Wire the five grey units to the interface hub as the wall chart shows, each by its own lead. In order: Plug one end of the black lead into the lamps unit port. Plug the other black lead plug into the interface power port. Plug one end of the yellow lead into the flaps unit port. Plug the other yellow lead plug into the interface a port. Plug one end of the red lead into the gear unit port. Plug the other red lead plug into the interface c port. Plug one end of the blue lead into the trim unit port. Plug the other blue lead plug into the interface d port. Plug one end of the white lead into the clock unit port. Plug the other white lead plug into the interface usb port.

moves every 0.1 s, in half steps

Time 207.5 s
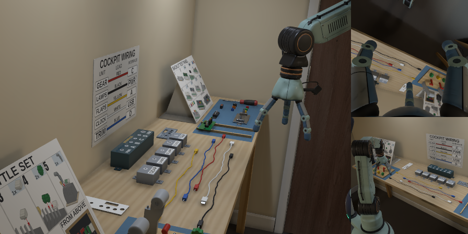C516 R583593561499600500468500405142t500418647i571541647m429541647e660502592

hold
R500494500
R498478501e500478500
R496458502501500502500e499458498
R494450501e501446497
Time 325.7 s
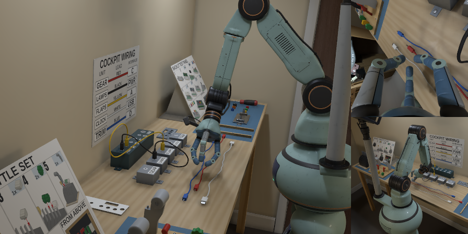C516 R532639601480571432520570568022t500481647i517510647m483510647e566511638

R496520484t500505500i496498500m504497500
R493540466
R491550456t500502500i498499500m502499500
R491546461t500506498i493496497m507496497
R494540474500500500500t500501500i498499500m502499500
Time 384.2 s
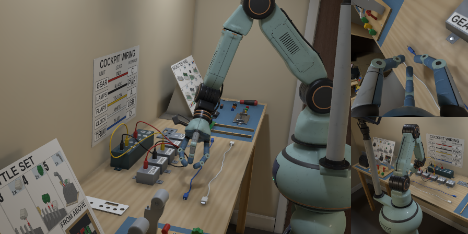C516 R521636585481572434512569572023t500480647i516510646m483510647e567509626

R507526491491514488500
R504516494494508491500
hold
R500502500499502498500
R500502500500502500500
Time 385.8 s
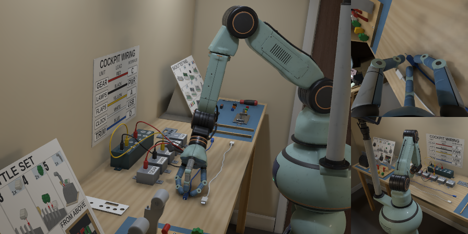C516 R519653572482571432519570568023t500480647i516510646m483510647e552525618

R500512500
hold
Rm500503501
Ri501503502
Ri501504502m500504502
Rm500505502
Ri501505502
R499506498i501506502m500506502
Rt500495500i491497500m509497500
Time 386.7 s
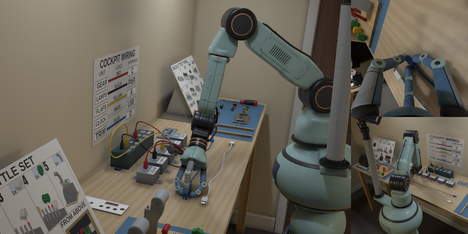C516 R519654572481571432519571568020t500480647i516507646m484507646e552526618

Ri485494493m515494493
hold
Ri490499494m510499494
hold
Ri490501496m510501496
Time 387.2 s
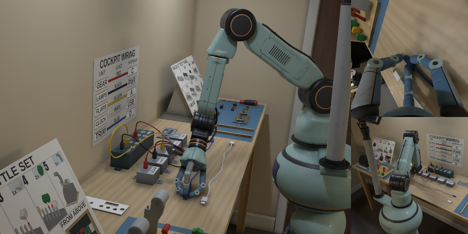C516 R519655571481571432519570568017t500476647i512504645m488504645e551526618

hold
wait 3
R501470502
R500438506503500497500
R503414514510500492500
R505404524514502488500
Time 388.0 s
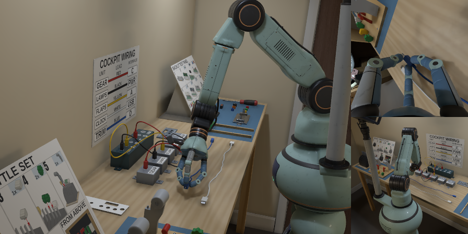C516 R519644573483574434521568570017t500476647i512504645m488504645e560516618

R505400535519504482500
R508402546522504478500
R509414561524504480500
R510424574526506479500
R511438586530506477500
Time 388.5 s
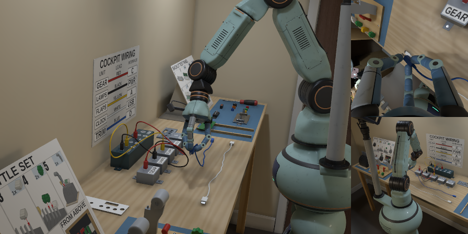C516 R521621585492585449533551580017t500475647i512504645m488504645e581498622

R514452595531506475500
R515466602531506475500
R516478604530506477500
R517488607530506479500
R515494608531508481500
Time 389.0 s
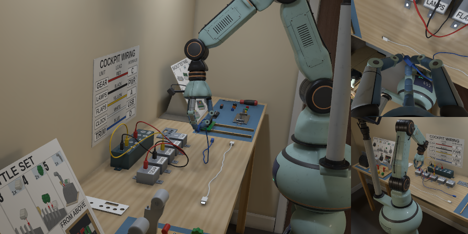C516 R527611615510596475547518587017t500475647i512504645m488504645e587495627

R513498607529508482500
R509500608529506482500
R501502610531506481500
R492502609531506481500
R482504606533506480500
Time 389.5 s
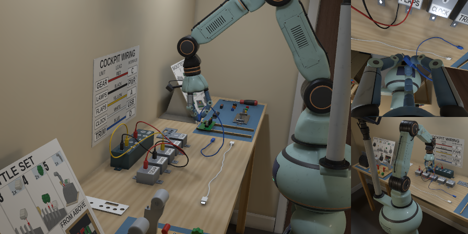C516 R528611645525597499553487584017t500475647i512504645m488504645e582498632

R471508604534508482500
R461510602535508484500
R457512597536506483500
R454516589536506483500
R453518581536506483500
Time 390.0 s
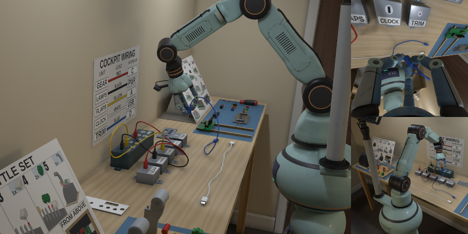C516 R519613672540588525555455571017t500475647i512504645m488504645e566511638

R456520574537506485500
R462522562537504485500
R470526549533504487500
R478536537530504490500
R487550520519502494500
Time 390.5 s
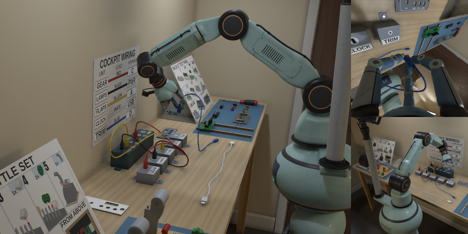C516 R511617687551573545551432552017t500475647i512504645m488504645e551530641

R495562509509500496500
R499560503
R500554500
R500538500
R500522500
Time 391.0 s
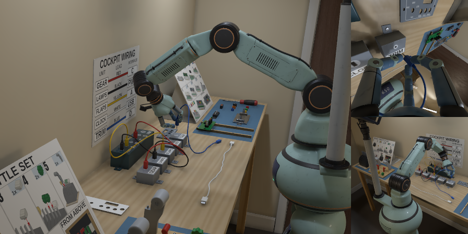C516 R509632689553568550550427547017t500475647i512504645m488504645e545540642

R500512500
R500506500
R500502500
hold
hold
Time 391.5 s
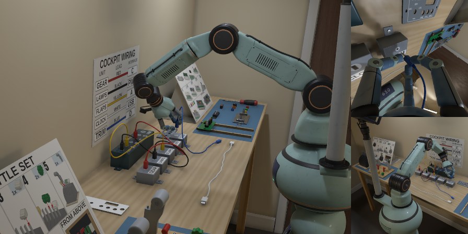C516 R509634689553569550550427547017t500475647i512504645m488504645e545541642

hold
hold
R494514496
R491524493
R494522496
R502514499
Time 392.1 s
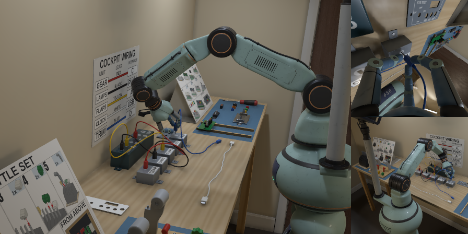C516 R508637688553568550550427547017t500475647i512504645m488504645e544544642

R507508501
R510506503
R505506502
R500506500
R497504499
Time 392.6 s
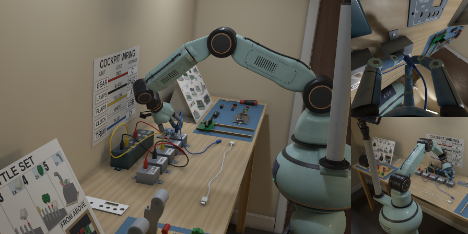C516 R510640689553569550550427547017t500475647i512505645m488504645e544544642

hold
R500502500
hold
hold
hold
